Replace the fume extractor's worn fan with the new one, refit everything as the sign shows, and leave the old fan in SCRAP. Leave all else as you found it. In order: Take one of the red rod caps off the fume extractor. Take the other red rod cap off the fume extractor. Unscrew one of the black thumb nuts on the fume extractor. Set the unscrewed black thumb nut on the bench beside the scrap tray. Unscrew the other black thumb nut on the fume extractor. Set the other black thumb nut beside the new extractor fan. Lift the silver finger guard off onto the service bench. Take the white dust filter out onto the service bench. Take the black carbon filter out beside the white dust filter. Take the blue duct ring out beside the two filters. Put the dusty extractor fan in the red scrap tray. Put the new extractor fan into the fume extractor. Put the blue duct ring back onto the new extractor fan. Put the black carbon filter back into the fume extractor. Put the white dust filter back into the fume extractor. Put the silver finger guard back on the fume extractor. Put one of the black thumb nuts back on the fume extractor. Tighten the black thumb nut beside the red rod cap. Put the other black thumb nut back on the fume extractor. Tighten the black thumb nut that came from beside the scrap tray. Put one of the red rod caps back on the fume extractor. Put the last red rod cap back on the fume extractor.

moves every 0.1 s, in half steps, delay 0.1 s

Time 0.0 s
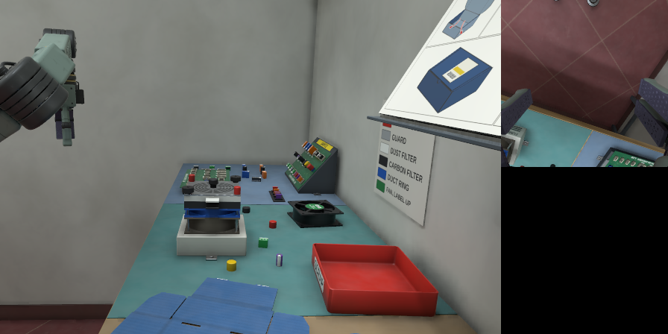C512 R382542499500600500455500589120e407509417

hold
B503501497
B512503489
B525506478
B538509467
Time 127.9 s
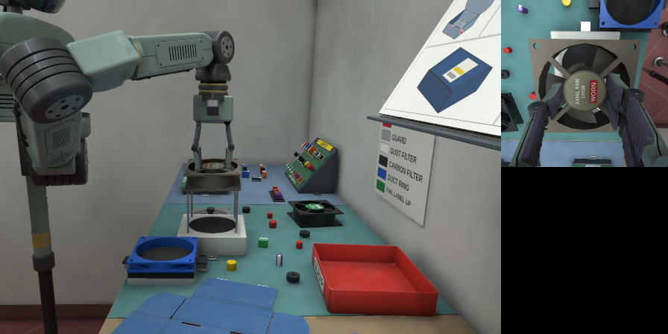C512 R481545463501600501400501493053e428503391

R493492507500486503500
R485490513498470501500
R479490515498462501500
R479490515498462501500
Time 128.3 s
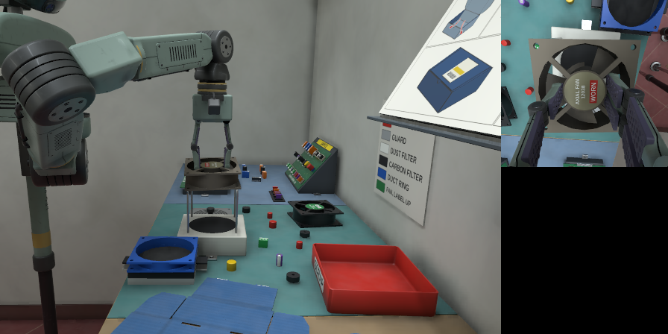C512 R480544464501600501402501482053e429504391

R478496513498462504500
R475500510497462502500
R476504507500462500500
R476502505500462500500
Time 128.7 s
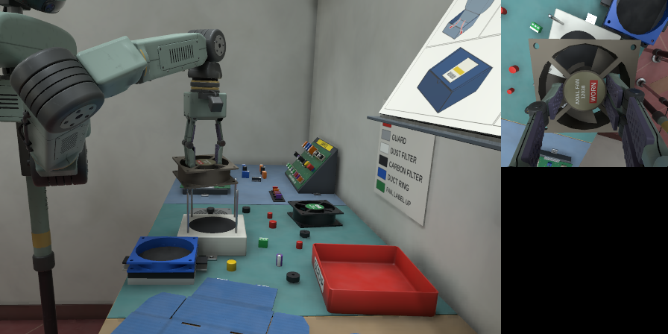C512 R475544467500600500410500456053e432507391

R476500505501462502500
R478496503501464502500
R486496500500478500500
R494496502
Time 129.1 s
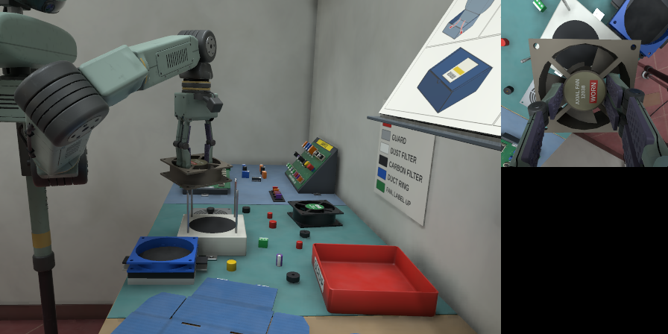C512 R470544467500600500426500433053e434511389

hold
hold
R500478500
R505460497
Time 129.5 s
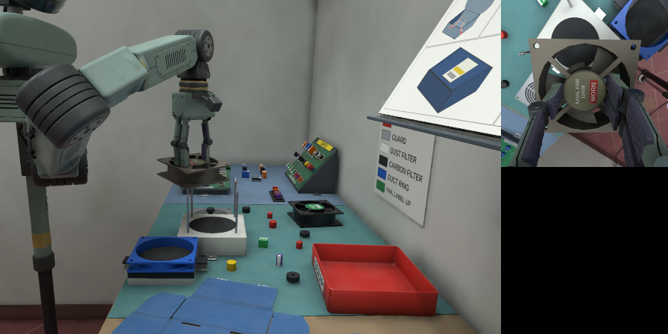C512 R469544468500600500428500430053e434512389

R527452483498506501500
R554460469498514501500
R576480455499520498500e508498504
R591500448498524497500e511508502
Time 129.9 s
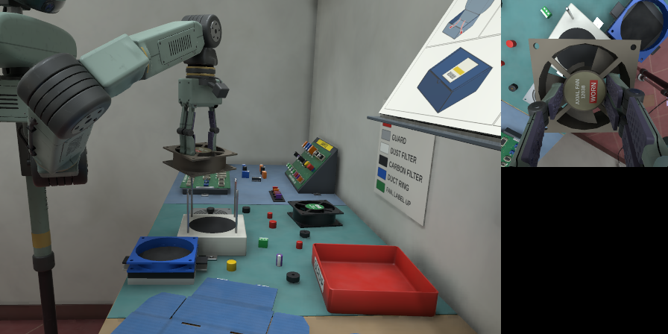C512 R475536464500600500425499434053e434508391

R595512444496526498500
R597512443496526498500
R595510444496524498500
R596510442496524498500
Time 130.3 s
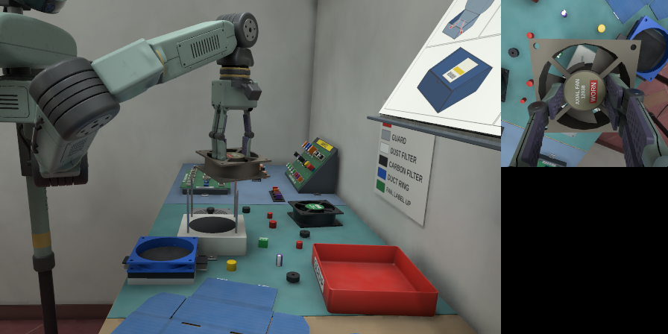C512 R495537453500600498414499448053e438509393

R597512443496526498500
R597514443496526498500
R594522446495524496500
R589532446495524496500
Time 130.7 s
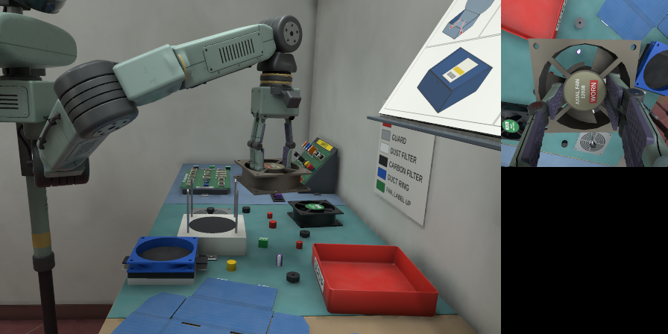C512 R515540441499600496406498465053e444509397

R588544447496524498500e545528522
R584554452496520498500
R582560454496520498500
R582560454496522498500
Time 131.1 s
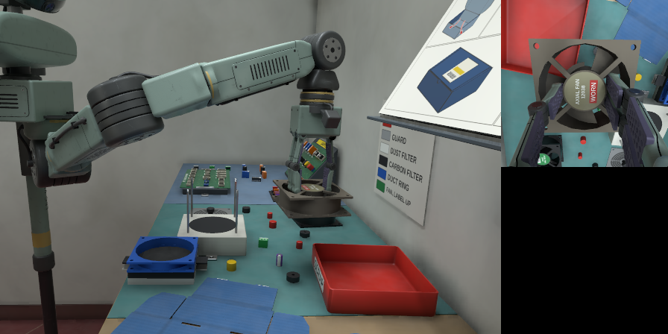C512 R533549430499600494402497481053e454514402

R581558455499522498500
R576558455497520500500
R554548469496514498500
R535536480496508498500
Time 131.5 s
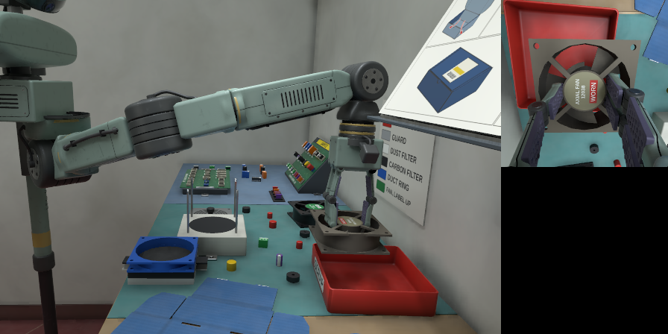C512 R550562420497600493400497496053e465521411

R516518491
hold
hold
hold
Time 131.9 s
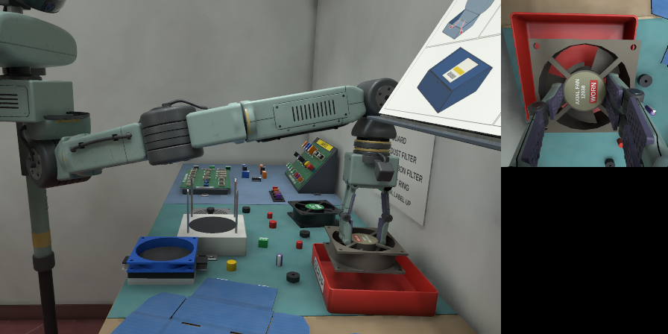C512 R554567417497600491400497500053e468524414

hold
hold
hold
R500496503
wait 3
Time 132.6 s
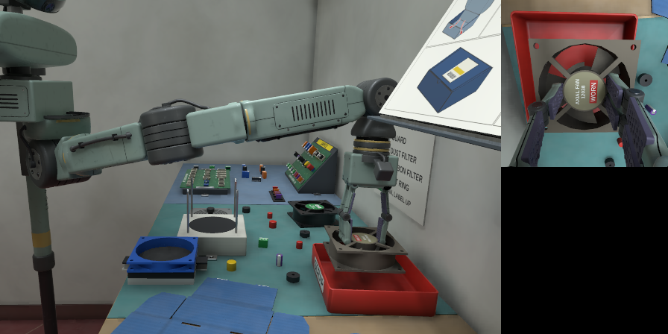C512 R554567418498600491400498500053e468524414

R500516500
R500536500
R499550498
R499550498
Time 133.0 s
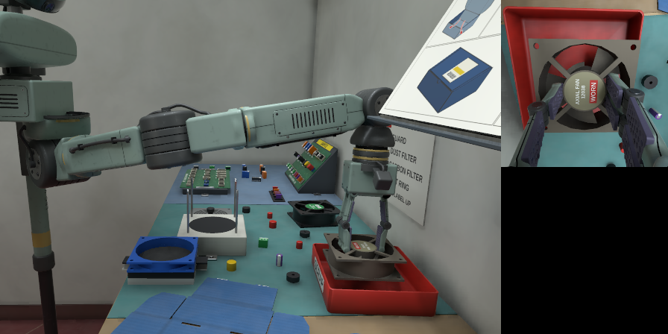C512 R554572418498600491400497500053e468526413

R497540500
R498528501
R500512500
hold
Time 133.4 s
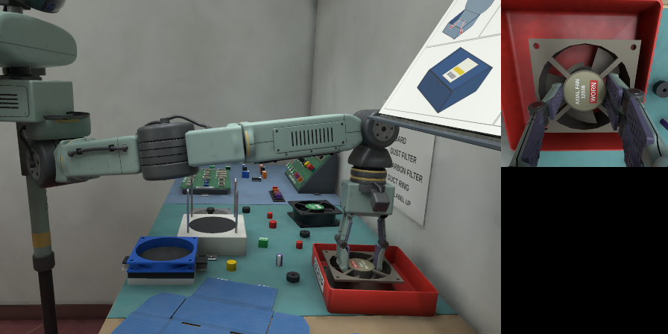C512 R554580418498600491400498500053e467530410

hold
R500502500502500499514
hold
hold
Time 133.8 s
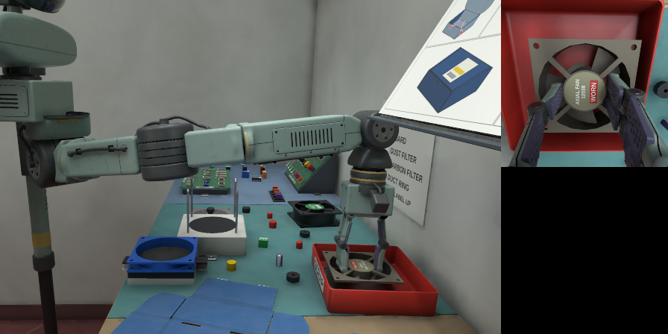C512 R554581418498600492400498500056e467530410

hold
hold
hold
R501482502504500499500
R500464507509496499500
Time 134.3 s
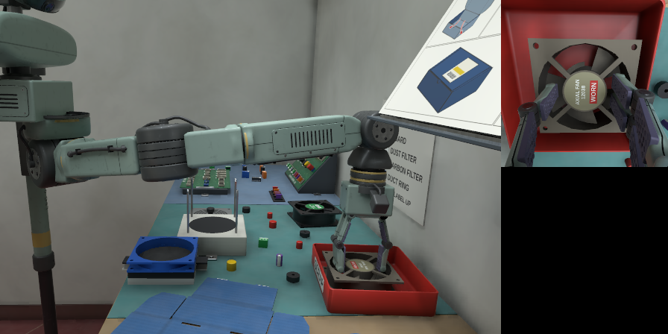C512 R554581418498600492400498500067e467530410

R497454534510482497500
R494458563510464497500
R494470588507450500500
R493484601503440500500
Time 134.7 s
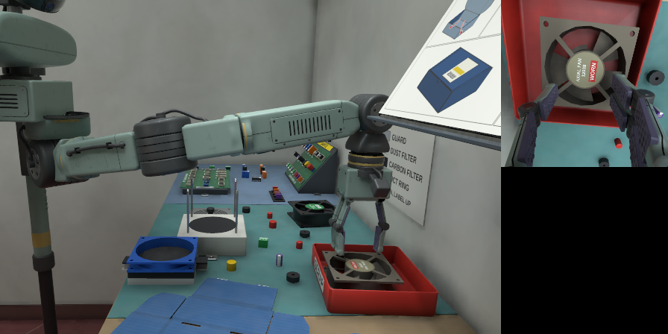C512 R554573425500600499401500487067e466527410

R492492606500438500500
R491494607500438500500
R491494605501438502500
R491494607501436502500
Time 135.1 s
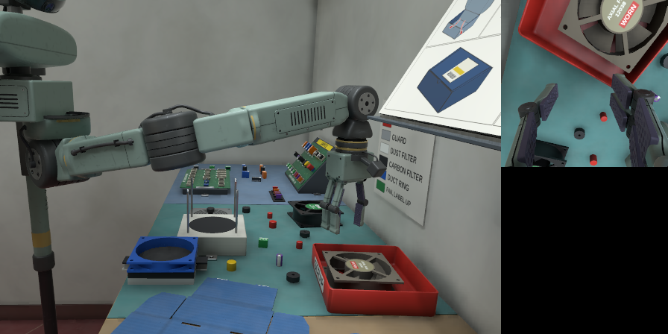C512 R552570446501600499416500445067e469526415

R491492607500436500500
R491492607500438500500
R492492606500440500500
R493494603501440502500
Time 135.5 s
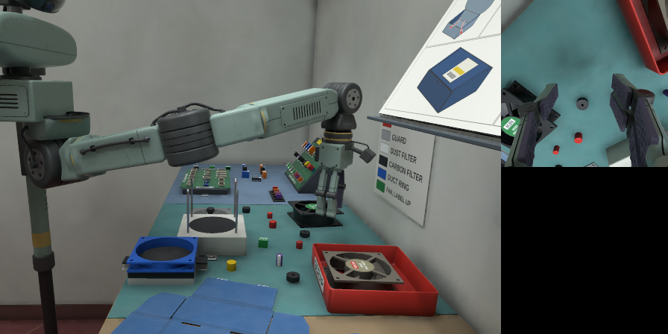C512 R550568469500600499450500413067e474526424

R492492606503438500500
R493492603502438499500
R491494605502438499500
R492494596500444500500
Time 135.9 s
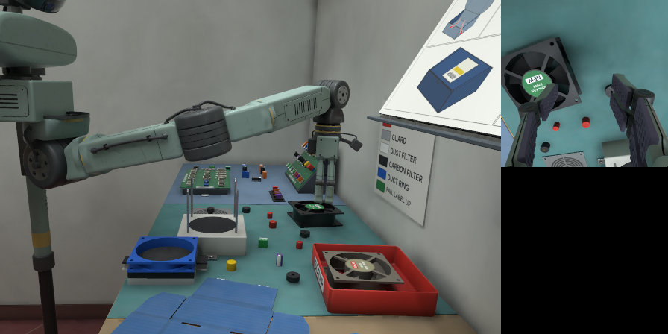C512 R549567491500600500493500400067e479525437

R493496576500456500500
R495496552500468500500
R499498526500484500500
hold
